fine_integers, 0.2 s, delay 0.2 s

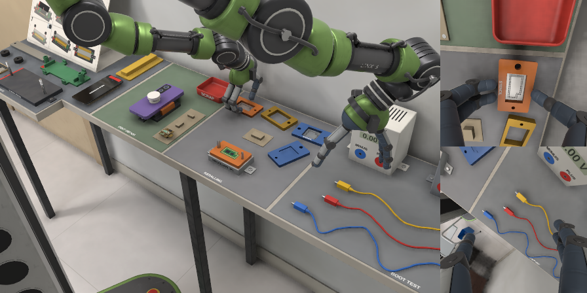R 580 -238 133, -14 1 -99, 93 -34 -14, 126, tips 0 -75 146, 12 74 147, -12 74 147. L 561 207 12, 0 0 -100, 93 37 0, 50, tips 0 34 131, 12 -33 132, -12 -32 132. Base. Camera 52 -788 807, 30 70 -65, 89 -44 -7
58018,-23751,13291,-24960,-17466,1720,12610,0,-7485,14559,1151,7366,14673,-1152,7365,14673,56111,20686,1186,-17580,-26029,21,4987,0,3422,13067,1151,-3301,13185,-1151,-3250,13212,0,0,0

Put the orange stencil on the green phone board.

58029,-23745,13296,-24957,-17464,1718,12610,0,-7483,14560,1151,7360,14675,-1152,7360,14675,56238,20668,545,-17585,-26052,16,4951,0,3361,13116,1151,-3258,13238,-1152,-3341,13257,2,-7,2
